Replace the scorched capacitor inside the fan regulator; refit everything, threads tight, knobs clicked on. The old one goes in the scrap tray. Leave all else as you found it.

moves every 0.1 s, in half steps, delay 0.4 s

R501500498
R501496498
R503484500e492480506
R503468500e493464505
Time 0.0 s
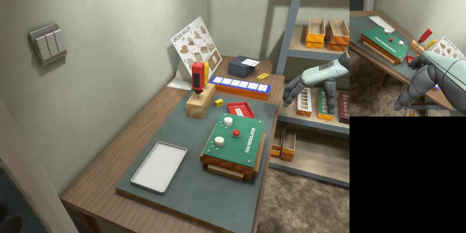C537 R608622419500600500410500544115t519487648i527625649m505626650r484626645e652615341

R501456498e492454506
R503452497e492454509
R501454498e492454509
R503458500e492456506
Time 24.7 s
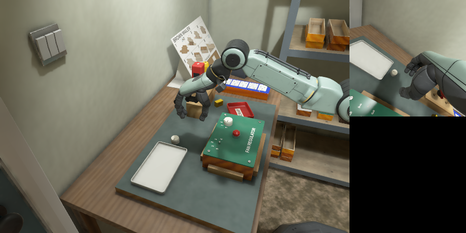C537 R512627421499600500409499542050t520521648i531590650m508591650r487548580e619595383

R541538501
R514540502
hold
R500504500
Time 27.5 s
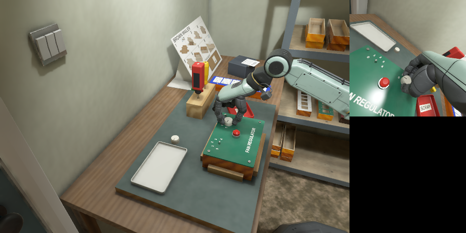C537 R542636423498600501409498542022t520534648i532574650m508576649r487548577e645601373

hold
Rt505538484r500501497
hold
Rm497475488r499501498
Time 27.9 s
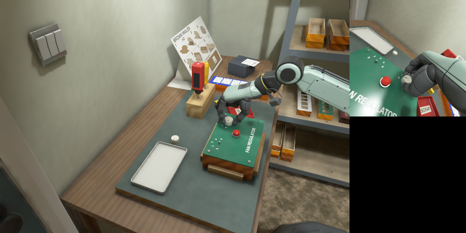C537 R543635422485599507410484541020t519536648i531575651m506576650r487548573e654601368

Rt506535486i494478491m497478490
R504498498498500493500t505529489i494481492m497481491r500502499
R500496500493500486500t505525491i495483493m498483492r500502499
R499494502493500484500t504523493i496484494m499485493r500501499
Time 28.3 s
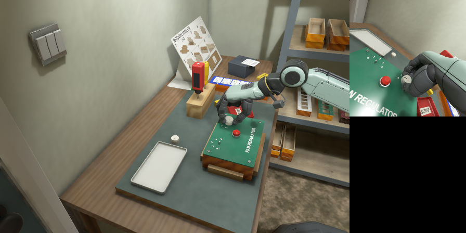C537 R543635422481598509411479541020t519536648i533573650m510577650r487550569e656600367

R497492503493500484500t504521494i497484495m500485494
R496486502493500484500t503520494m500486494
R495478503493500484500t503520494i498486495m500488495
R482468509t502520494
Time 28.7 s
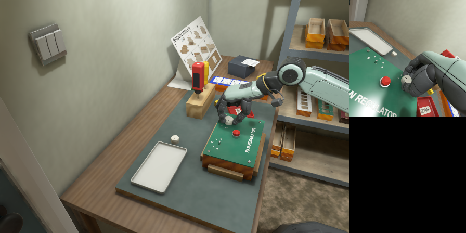C537 R543635422486599507410484541021t520536648i531575650m508576650r486552568e653601369

R462464517498500496500t502519495i498489497m499491497
R437480528t502514497i498492498m499493498
R416502537498500499500
R410522539t502515496i498491497
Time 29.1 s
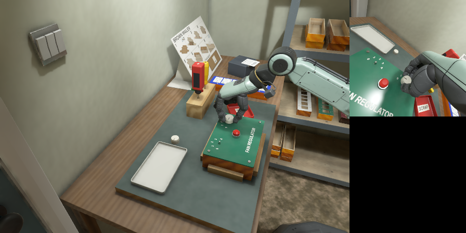C537 R542633423496600502409496541022t520533648i531573650m508574649r486552567e645601374

R415536535t502518495m500493497
R430556530t502520494i498490496m500492496
R448570524t502521494i498489496
R470570514
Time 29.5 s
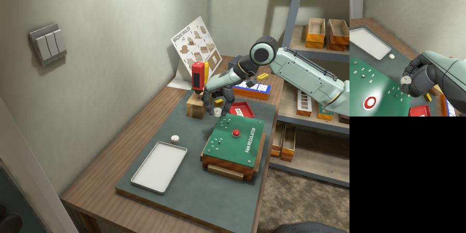C537 R529629428500600500409500541023t520532649i531573650m508574650r486552567e630598381

R488562505t502520495
R499550502m500491497
R503536500
R503520500t502517495i498491497m500493497
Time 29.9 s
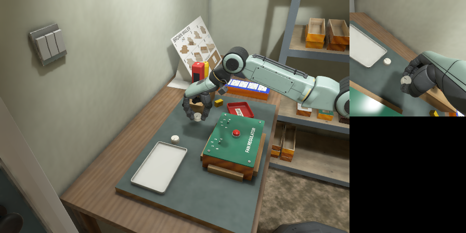C537 R513640435501600500409501541022t520533648i531573650m508574649r486552567e618594388

Rt502514497i498492498m500494498
hold
hold
Rt501507499i499496499m500497499
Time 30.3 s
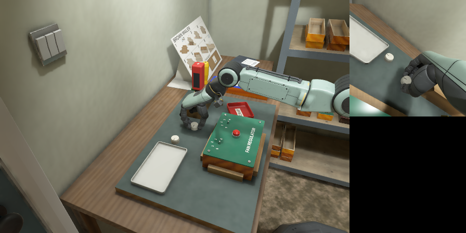C537 R511651436500600500409500541022t520532649i531573650m508574649r486552567e617594388

Rt500501500i500500499m500499500
Rt500500499i500501500m500501500
Rt500499500
Ri500501500m500501500
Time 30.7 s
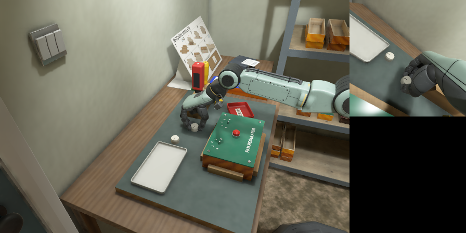C537 R512652436500600500409500541023t520532649i531573650m508574650r486552567e617594388

Rt500499500
Rt500496500i500506500m500505500r500500501
Rt500492499i500513499m500511499r500498505
Rt500487500i499518499m500513500r500499506
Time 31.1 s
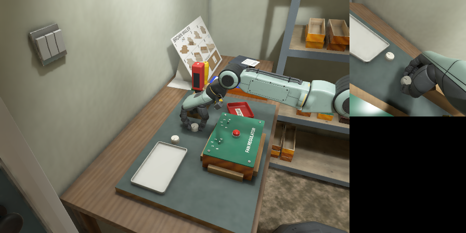C537 R512652436500600500409500541026t520530649i531574650m508576650r486552567e617594388

Rt500484500i499520499m500512500r500499506
Rt500490500i500509500m500508500r500499506
Rt500494500i501501501m500506500r500499505
Rt500502500r500499504
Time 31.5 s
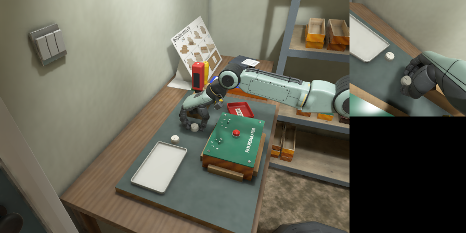C537 R512652436500600500409500541040t520525648i531584650m508584649r486550570e617594388

Rt500504500m500501500r500499503
Rt500505500i500498500
hold
R500484500
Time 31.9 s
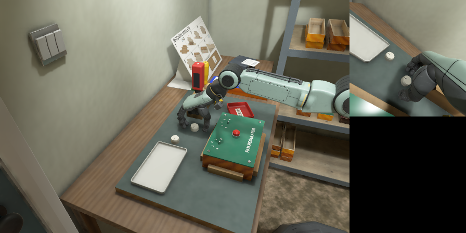C537 R512652436500600500409500541063t520513648i531596650m508594650r486549578e617594388

R500454500
R500424500
R500406500
R500400503
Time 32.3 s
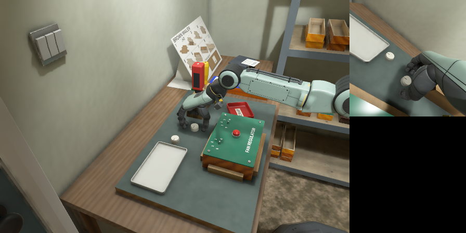C537 R512652436500600500409500541058t520517648i531594650m508595650r486548580e617594388

R501400508
R503402521
R504404535
R505406544
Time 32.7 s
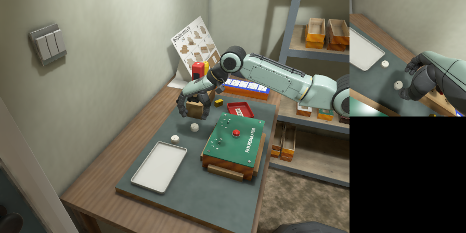C537 R512634436499600500409499541058t520518648i531594650m508595650r486548580e617594388

R507408548
R509416555
R510426566
R510440574
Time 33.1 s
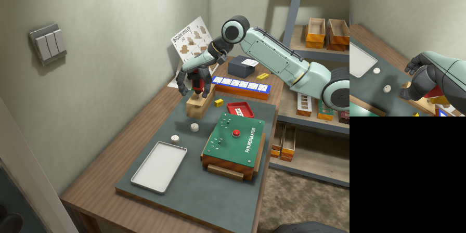C537 R513613442499600500409499541058t520518648i531594650m508595650r486548580e612591393

R513456584
R512474581
R511488567
R506496542
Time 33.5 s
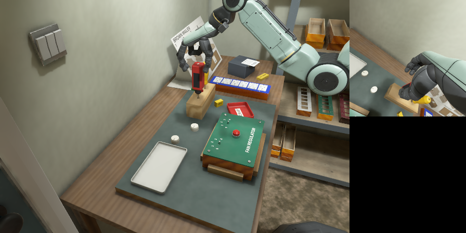C537 R514595455500600500409500541058t520518648i531594650m508595650r486548580e604584403

R503498515
hold
hold
R500500500
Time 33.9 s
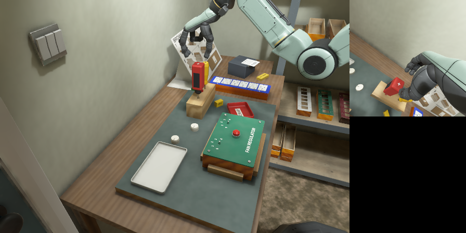C537 R517590471500600500409500541058t520518648i531594650m508595650r486548580e601578413

R501514493
R505536475502500501500
R506562471503500503500
R503582481
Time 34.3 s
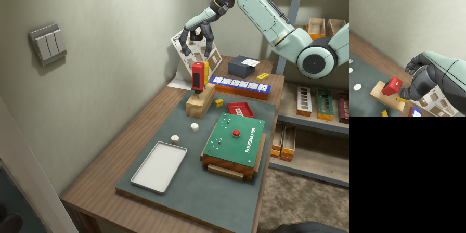C537 R517590472500600500409500541058t520518648i531594650m508595650r486548580e601577415

R502586494
R502572501
R500556503
R500546500
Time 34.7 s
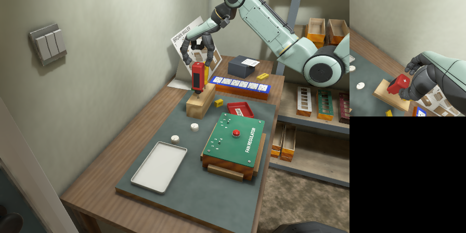C537 R518600468499600501409498541058t520518648i531594650m508595650r486548580e605582410

R501530498
hold
hold
hold
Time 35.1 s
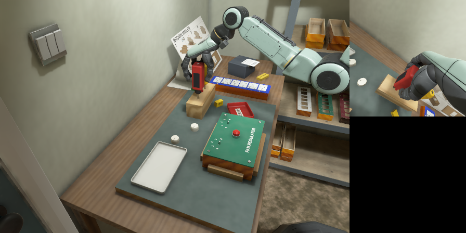C537 R518615468499600501409499541058t520518648i531594650m508595650r486548580e610586406

hold
Rt500503500i500496500m500497500
Rt500504500i500495500m500495500
Rt500504500i500495500
R500500500t500504500i500494500m500496500
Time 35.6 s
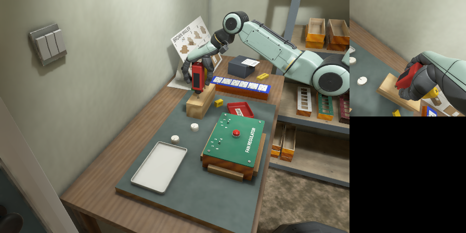C537 R518618467499600501409498541058t520518648i531594650m508595650r486548580e611586405

Rt500504500i500494500m500496500
Ri500494500m500496500
Rt500504500i500494500m500496500
Rt500499500i500497500m500496500
